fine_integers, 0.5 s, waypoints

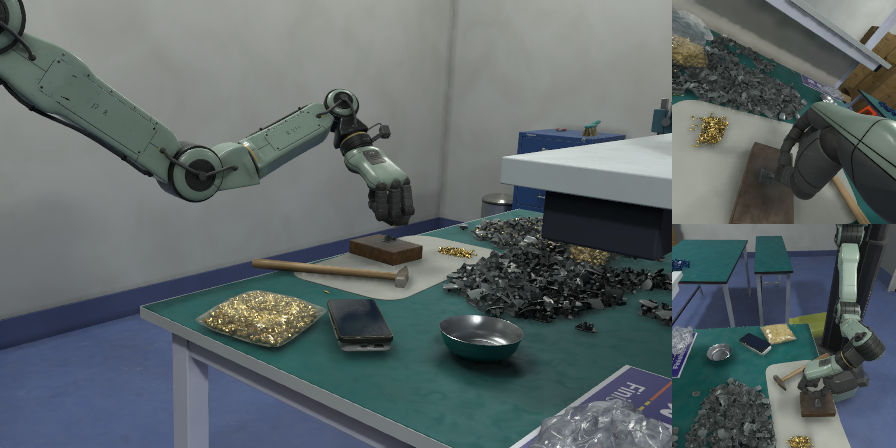R 737 255 66, 16 1 -99, 45 -89 7, 0, tips 22 48 128, 26 64 130, 8 53 78, -14 51 69. Camera 555 -1070 370, 5 97 -22, 100 -4 4
73749,25499,6595,30124,7304,2463,0,2214,4760,12842,2552,6361,13022,834,5348,7807,-1361,5073,6894

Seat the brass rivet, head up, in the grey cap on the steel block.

73566,28155,5262,30232,7283,3047,0,2224,4969,12738,2529,6095,12919,834,5353,7801,-1356,4997,6939
